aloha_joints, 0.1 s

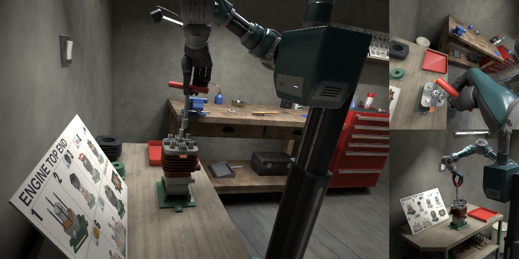R joints 117 8 -111 95 -58 106 14, 433 11 1175, 6 4 -100, -43 -90 -6, 4, tips 16 33 124, 21 53 126, 4 52 125, -12 48 122, -27 52 109. Torso joints 818. Base. Camera 574 645 1265, -26 -92 -30, -97 23 12
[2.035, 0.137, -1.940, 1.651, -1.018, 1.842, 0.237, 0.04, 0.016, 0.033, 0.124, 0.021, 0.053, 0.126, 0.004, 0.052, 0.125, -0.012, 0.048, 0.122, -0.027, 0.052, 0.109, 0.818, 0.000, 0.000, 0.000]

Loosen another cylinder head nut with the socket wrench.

[1.987, 0.120, -1.967, 1.599, -1.100, 1.817, 0.163, 0.00, 0.016, 0.046, 0.120, 0.020, 0.046, 0.123, 0.004, 0.051, 0.124, -0.012, 0.046, 0.121, -0.027, 0.051, 0.109, 0.818, 0.000, 0.000, 0.000]
